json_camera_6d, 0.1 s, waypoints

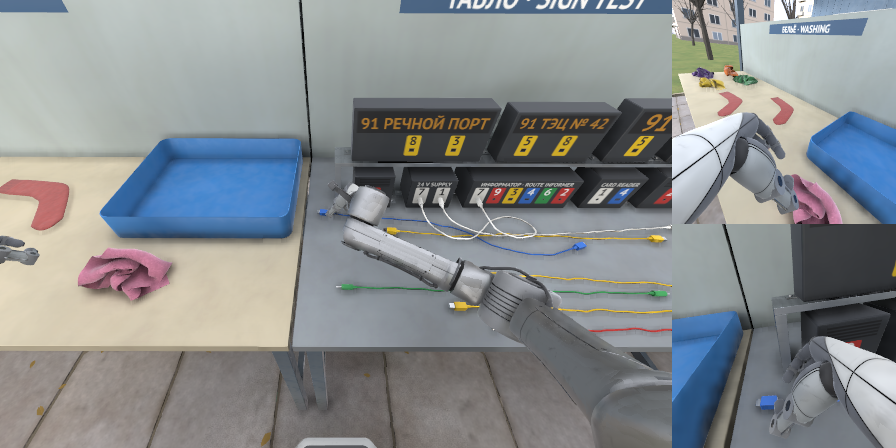R -11 -54 844, -59 34 73, 42 -65 64, 15, tips 16 29 122, 18 73 124, 7 47 80, -11 44 71. L -558 44 501, 27 11 96, 91 30 -29, 15, tips 16 -29 122, 18 -73 124, 7 -47 80, -11 -43 72. Base. Head 0 46. Camera 1434, 0 -69 -72
{"right": {"position": [-0.011, -0.054, 0.844], "rotation": [-0.694, -0.680, -0.237, 0.419, -0.648, 0.636], "gripper": 0.015, "thumb": [0.016, 0.029, 0.122], "index": [0.018, 0.073, 0.124], "middle": [0.007, 0.047, 0.080], "ring": [-0.011, 0.044, 0.071]}, "left": {"position": [-0.558, 0.044, 0.501], "rotation": [0.322, -0.946, 0.020, 0.908, 0.303, -0.289], "gripper": 0.015, "thumb": [0.016, -0.029, 0.122], "index": [0.018, -0.073, 0.124], "middle": [0.007, -0.047, 0.080], "ring": [-0.011, -0.043, 0.072]}, "base": [0.000, 0.000, 0.000], "head": [-0.001, 0.801]}

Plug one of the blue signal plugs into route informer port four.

{"right": {"position": [-0.011, -0.055, 0.844], "rotation": [-0.695, -0.681, -0.231, 0.426, -0.649, 0.630], "gripper": 0.014, "thumb": [0.016, 0.029, 0.122], "index": [0.018, 0.072, 0.124], "middle": [0.007, 0.047, 0.079], "ring": [-0.011, 0.044, 0.071]}, "left": {"position": [-0.558, 0.044, 0.501], "rotation": [0.322, -0.946, 0.019, 0.908, 0.303, -0.289], "gripper": 0.014, "thumb": [0.016, -0.029, 0.122], "index": [0.018, -0.073, 0.124], "middle": [0.006, -0.047, 0.080], "ring": [-0.011, -0.044, 0.071]}, "base": [0.000, 0.000, 0.001], "head": [-0.005, 0.801]}
